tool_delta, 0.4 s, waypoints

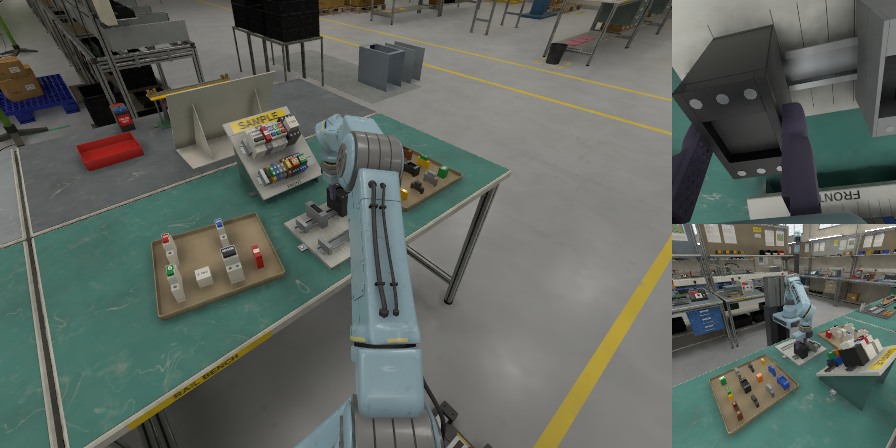R -5 573 789, 1 100 0, -78 0 -63, 45. Base. Camera 654, 0 66 75, 100 0 0

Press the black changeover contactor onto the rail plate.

R500500501499501499515 B500500500
